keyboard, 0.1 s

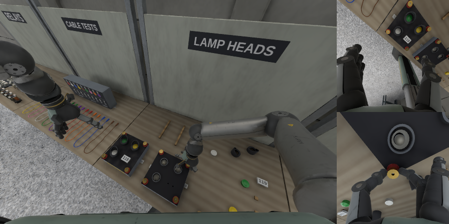R 121 719 238, 0 100 0, -59 0 81, 24, tips 0 -22 144, 23 89 140, 0 20 146, -23 83 144. L -383 411 286, 0 100 -1, 98 0 18, 126, tips 0 76 145, 23 -74 147, 0 -74 147, -23 -74 147. Base. Camera 800, 0 73 69, 100 0 0

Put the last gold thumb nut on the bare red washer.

R> w1 q11 z7
